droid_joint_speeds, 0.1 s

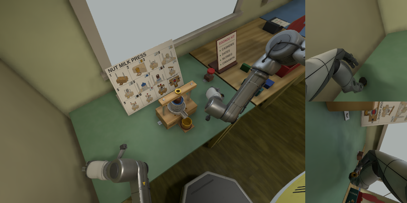R joints 68 29 -123 101 32 -104 95, 546 -245 44, -5 -83 -55, 100 -4 -4, 7, tips 16 33 134, 17 65 135, 7 49 68, -11 47 60. L joints -7 30 -11 107 -22 -77 87, 494 510 68, 23 15 -96, -42 -87 -24, 59, tips 12 -13 134, 26 -88 136, 7 -89 136, -11 -43 71. Torso joints 887. Base. Camera 238 307 789, 53 -20 -83, -46 -89 -7

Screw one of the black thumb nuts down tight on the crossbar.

[-0.10, -0.09, -0.03, -0.12, -0.02, -0.12, 0.09, 1.00, 0.000, 0.000, 0.000, 0.000, 0.000, 0.000, 0.000, 0.000, 0.000, 0.000, 0.000, 0.000, 0.00, 0.00, 0.00, 0.00, 0.00, 0.00, 0.00, 0.43, 0.000, 0.000, 0.000, 0.000, 0.000, 0.000, 0.000, 0.000, 0.000, 0.000, 0.000, 0.000, -0.002, 0.000, 0.000, 0.00]
